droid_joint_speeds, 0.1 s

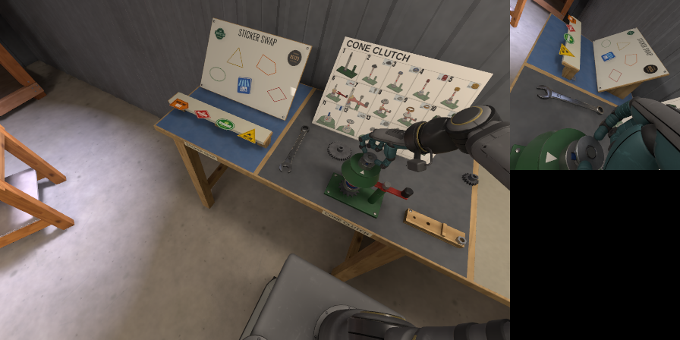R joints 71 17 81 110 19 48 -62, 443 115 1000, -5 4 -100, 51 86 1, 18, tips 14 18 91, 14 58 92, 5 38 53. Torso joints 500. Base. Camera 0 194 1459, 48 28 -83, 50 -87 0

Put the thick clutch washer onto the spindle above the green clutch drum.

[-0.08, 0.06, -0.08, 0.08, -0.04, -0.12, -0.02, 0.97, 0.000, 0.000, 0.000, 0.000, 0.000, 0.000, 0.000, 0.000, 0.000, 0.000, 0.000, 0.000, 0.00]
